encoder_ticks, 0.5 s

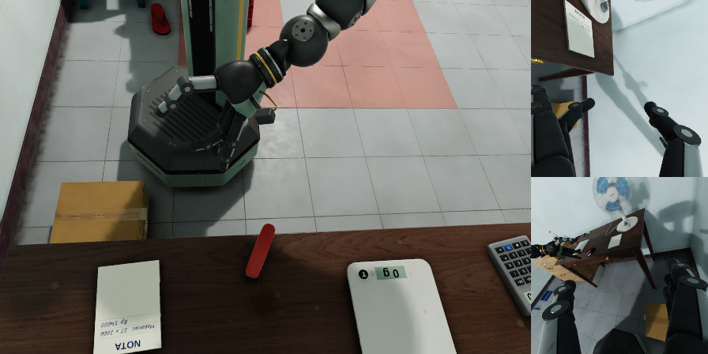R joints 120 57 -131 125 -2 10 -154, 518 -33 1025, 28 87 -40, 81 -44 -39, 126, tips 0 -75 145, 23 74 147, 0 74 147, -23 74 147. L joints 74 127 -98 132 -4 10 -122, 426 460 960, 86 -29 -41, 27 -43 86, 73, tips 0 46 145, 23 -101 131, 0 -44 147, -23 -101 131. Torso joints 641. Camera 648 745 1449, -43 -23 -87, -64 76 11
3419,2701,562,3469,2023,2166,300,126,0,-75,145,23,74,147,0,74,147,-23,74,147,2885,3487,928,3553,2007,2167,663,73,0,46,145,23,-101,131,0,-44,147,-23,-101,131,641

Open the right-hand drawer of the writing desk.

3417,2700,562,3469,2024,2166,298,126,0,-75,145,23,74,147,0,74,147,-23,74,147,2938,3420,736,3541,2166,2071,781,72,0,46,145,23,-103,129,0,-44,147,-23,-103,129,642
